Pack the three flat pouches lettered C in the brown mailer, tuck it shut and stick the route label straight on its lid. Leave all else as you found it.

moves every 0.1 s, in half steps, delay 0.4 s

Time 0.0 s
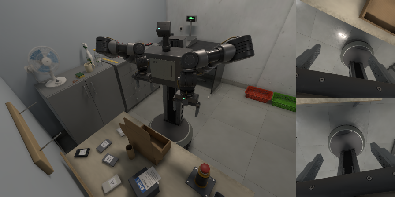C539 R477656476500600500414500551110e418574490 L535647395500600500414500552110e594570412

hold
R500498500 L500498500
R500490500e500490500 L500490500e500490500
R500480500e500480500 L500480500e500480500
R501470502e499470498 L501470502e500470500
R501464502e500464500 L501462502e500462500
R500456500e499458503 L500454500e501458502
R500450500e499454504 L500452500e499456503
R498452501e499454504 L500454500e499456503
R500458500e500458500 L500458500e500458500
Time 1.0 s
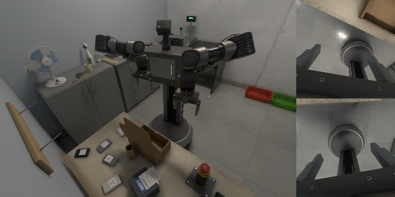C539 R477652476500600500414500552110e418570490 L535643395500600500414500552110e594566412

R500460500e499460498 L500460500e500460500
R500460500e500460500 L500460500e500460500
R500458500e501458502 L500458500e500460500
R501460502e500460500 L500460500e500460500
R501458502e500458500 L500458500e500458500
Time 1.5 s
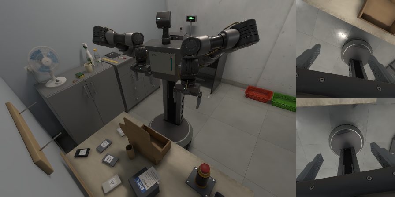C539 R477639476500600500414500552110e418558491 L535631395500600500414500552110e594554412

R500460500e499460498 L501460502e500460500
R500458500e500458500 L498458501e500458500
R500460500e499460498 L500460500e500458500
R500458500e500458500 L500458500e500458500
R500460500e500460500 L500460500e500460500
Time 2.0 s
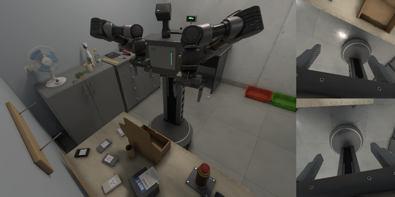C539 R477627477500600500414500552110e418544491 L535618395500600500414500552110e594541413

R500460500e500460500 L500458500e500460500
R500460500e500460500 L500458500e500460500
R500458500e500458500 L500458500e500460500
R500460500e500460500 L501460502e500460500
R501462502e499462498 L501462502e500460500
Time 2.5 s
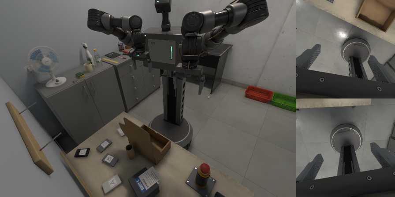C539 R477617476500600500414500551110e418535491 L535608395500600500414500552110e594532413

R501462502e499462498 L500462500e499460498
R500458500e500458500 L500458500e500458500
R498458501e500458500 L500458500e500458500
R498460501e500458500 L500460500e499460498
R500468500e501464496 L498468501e501464496
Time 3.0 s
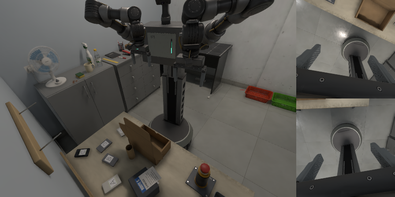C539 R477606476500600500414500552110e418525491 L535598395500600500414500552110e594521413

R500476500e500472494 L498478501e501472496
R500486500e501486496 L500488500e501484497
Re500496500
hold
hold
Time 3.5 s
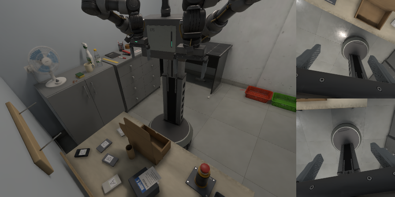C539 R477596476500600500414500552110e418514491 L535587395500600500414500552110e594510412

hold
hold
R500500500 B500500501
B500500506
B501500513
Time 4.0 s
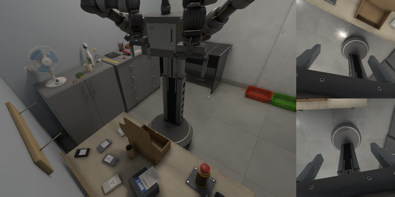C539 R477594476500600500414500551110e418512490 L535586395500600500414500552110e594508412

B501500522
L504498499 B501500529
B501500537
L504500501 B502500543
B502500550
B502500556
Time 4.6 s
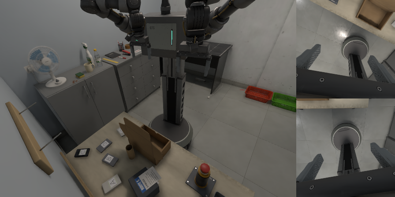C539 R479594474500600500412500548110e419512486 L539586395500600500413500549110e598508414

R502500500 B502500562
L502498502 B502500567
B503500571
L504500502 B503500574
R500498500 B503500578
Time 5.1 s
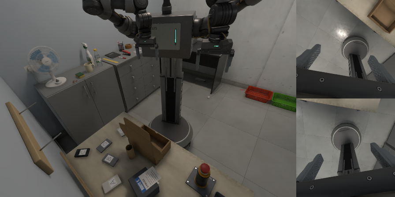C539 R491594464500600500405500530110e432512461 L566586399500600500405500530110e623508431

B503500580
B503500582
B503500582
B503500583
B503500583
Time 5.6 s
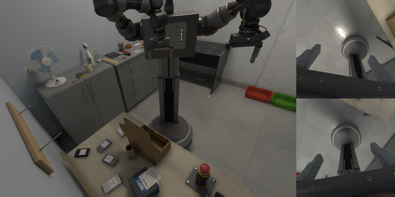C539 R510594456500600500400500506110e451512440 L599586411500600500400500506110e644508454

B503500580
B503500579
B503500574
B503500571
B503500567
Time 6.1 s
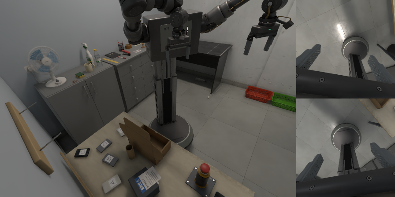C539 R538594452500600500404500471110e491512416 L637586440500600500404500471110e665508500

B503500563
B502500557
L499498499 B502500552
B502500544
R497500500 B502500537
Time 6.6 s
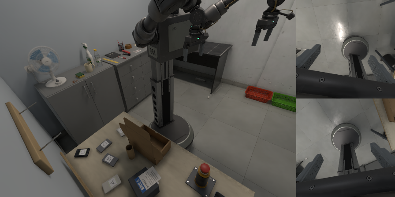C539 R558594455500600500414500448110e518512409 L656586468500600500414500448110e669508529

L498500497 B501500530
B501500522
B500500514
R496500498 L498498497 B500500507
B501500499
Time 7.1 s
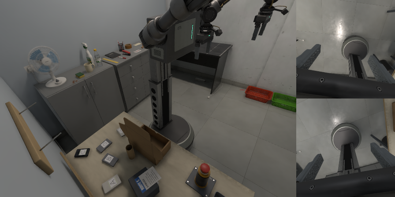C539 R572594461500600500426500433110e541512408 L666585492500600500426500433110e667508554

B503500490
L499500498 B506500481
B509500472
L501502494 B511500465
B513499458
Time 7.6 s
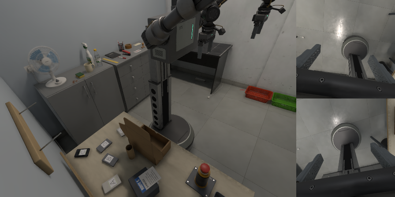C539 R575594462500600500429500430110e547512408 L668585498500600500429500430110e666508559

L498500497 B515499450
B518499444
B520499440
B521499434
L500500497 B522498428
